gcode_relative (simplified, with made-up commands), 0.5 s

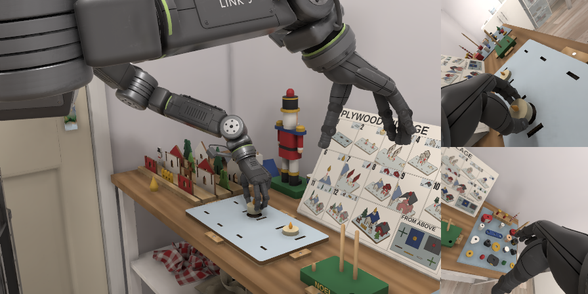R 500 -401 1117, 0 0 -100, 100 0 0, 81, tips 13 -10 103, 18 89 104, 3 90 105, -11 90 102, -24 88 86. L 508 154 805, 2 -1 -100, -34 94 -1, 31, tips 12 -16 104, 20 -60 106, 5 -61 105, -9 -36 47, -18 -35 43. Base. Camera 203 -954 1280, 19 94 -27, 98 -21 -4

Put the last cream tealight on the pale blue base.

T2 G91 G1 X-0.1 Y0.3 Z-9.5 A-0.8 B1.6 C0.0 S16.4
T2 M100 (middle) 0.0 -1.0 1.0
